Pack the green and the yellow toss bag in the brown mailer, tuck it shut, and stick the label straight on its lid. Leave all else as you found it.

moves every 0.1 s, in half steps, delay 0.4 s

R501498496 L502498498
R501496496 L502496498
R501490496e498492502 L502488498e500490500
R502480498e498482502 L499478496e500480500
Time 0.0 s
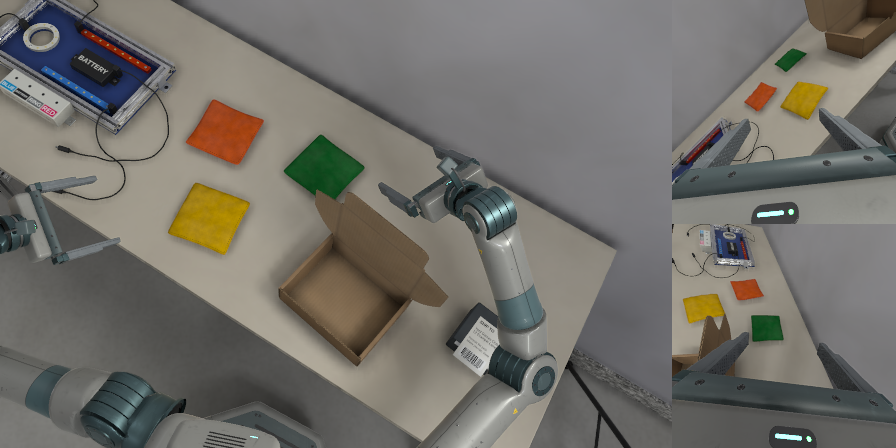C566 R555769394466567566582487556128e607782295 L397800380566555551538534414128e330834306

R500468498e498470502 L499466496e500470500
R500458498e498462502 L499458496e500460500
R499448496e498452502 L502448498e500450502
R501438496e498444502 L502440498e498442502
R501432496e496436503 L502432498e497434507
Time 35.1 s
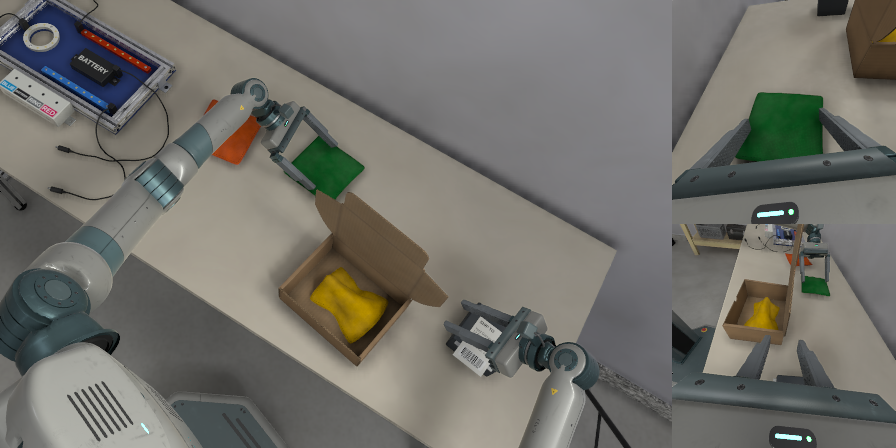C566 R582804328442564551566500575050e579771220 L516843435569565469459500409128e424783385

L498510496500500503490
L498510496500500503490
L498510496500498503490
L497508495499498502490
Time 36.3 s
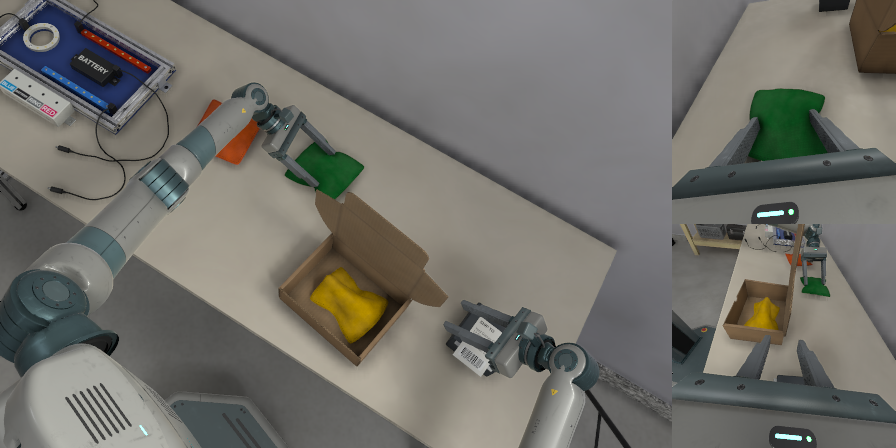C566 R582804327442564551566500575050e579771220 L516846435570565469459501409094e426782385

L497508495500500503490
L497508495500500503490
L497508495500500503490
L495508496500500503490
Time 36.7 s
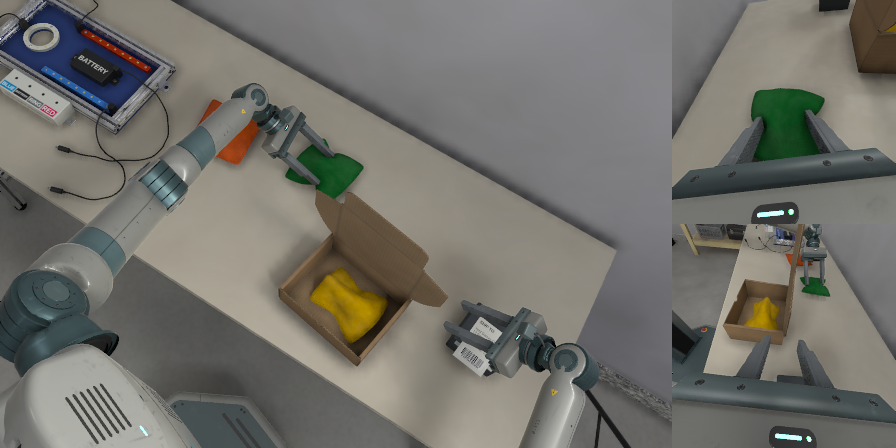C566 R582803327442564551566500575050e579771220 L516846435570565469459501409078e426783384

L497508495500500503490
L494508495500500503490
L494510495500500503490
L494510495499500502490
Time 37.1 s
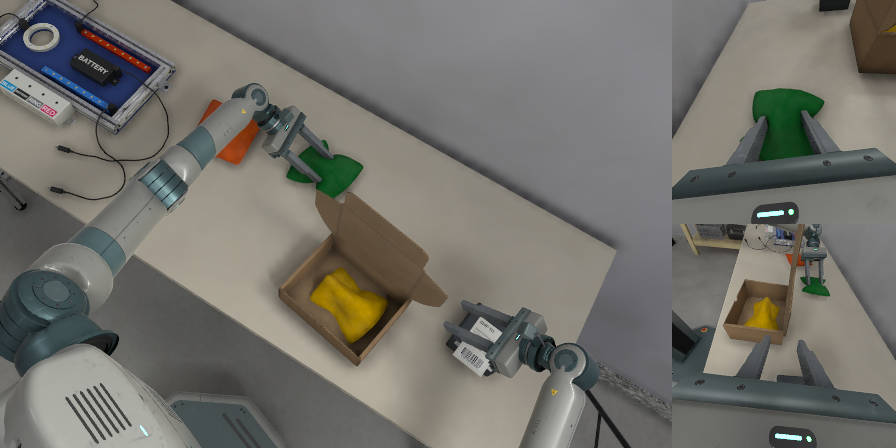C566 R582804327442564551566500575050e579771220 L516846435570565469459501409062e426783384

L495508496497500503490
L495510496499500504490
L497510495499500504490
L495510493500500503490
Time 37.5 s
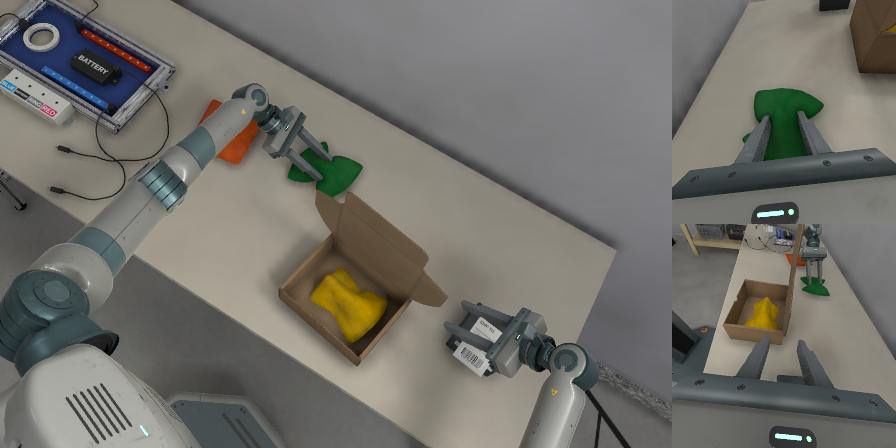C566 R582804327442564551566500575050e579771220 L516846435570565470459501409050e425783384

L494510492499500502490
L494510492497500503490
L494510495497500503490
L494510495499502504490
